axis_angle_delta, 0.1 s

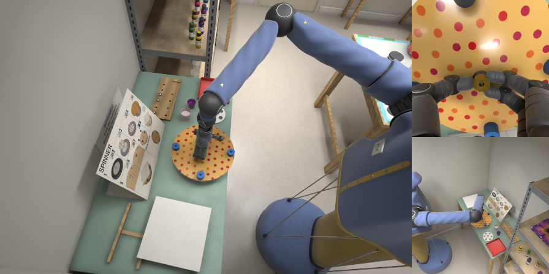R 759 7 66, 0 0 -100, -4 100 0, 18, tips 0 -22 158, 15 19 160, -15 17 160. Base. Camera 599 550 1114, 14 -50 -85, -93 -37 6

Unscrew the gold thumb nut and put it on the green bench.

position: 0.0 -0.2 0.1; rotation: -0.02 -0.02 1.00 23.5; gripper: 0.3; thumb: 0.0 0.3 -0.1; index: 0.0 -0.4 -0.2; middle: 0.0 -0.4 -0.2
base: 0.0 0.0 0.0
